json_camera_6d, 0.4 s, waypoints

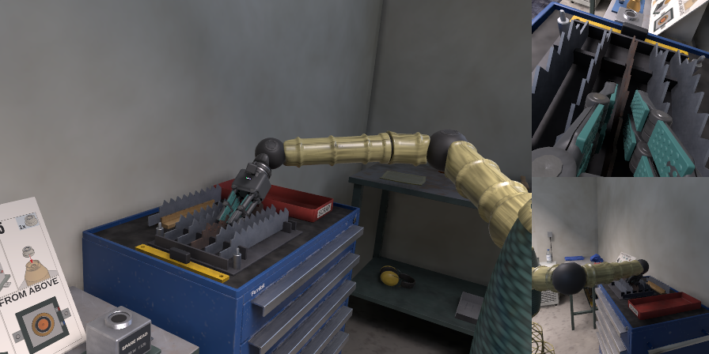R -89 110 1111, -44 76 -48, -85 -19 49, 19. Base. Camera 1398, 7 -97 -25
{"arm": {"position": [-0.089, 0.110, 1.111], "rotation": [-0.283, -0.626, -0.726, -0.850, -0.187, 0.492], "gripper": 0.019}, "base": [0.000, 0.000, 0.000]}

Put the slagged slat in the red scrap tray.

{"arm": {"position": [-0.089, 0.108, 1.111], "rotation": [-0.283, -0.626, -0.727, -0.850, -0.187, 0.493], "gripper": 0.000}, "base": [0.000, 0.000, 0.001]}
